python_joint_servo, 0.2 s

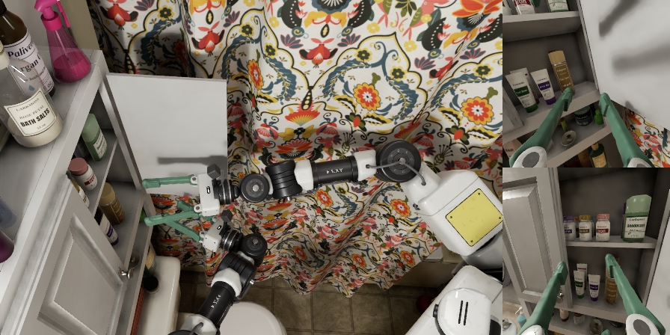R joints 124 -4 -114 65 9 -8 -66, 701 273 1515, 52 85 0, 85 -52 13, 80. L joints 106 25 -112 101 8 -97 79, 734 203 1325, 93 37 2, 34 -85 -40, 56. Torso joints 574. Camera 217 429 2357, 39 -40 -83, -67 -75 4
right.servo_j([2.169, -0.063, -1.990, 1.143, 0.156, -0.144, -1.157])
right.gripper.move(0.080)
left.servo_j([1.842, 0.436, -1.963, 1.756, 0.143, -1.686, 1.387])
left.gripper.move(0.056)
torso.move(0.574)

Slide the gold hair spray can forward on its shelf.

right.servo_j([2.132, -0.074, -1.969, 1.155, 0.109, -0.260, -1.138])
left.servo_j([1.842, 0.476, -1.983, 1.698, 0.209, -1.627, 1.492])
torso.move(0.573)
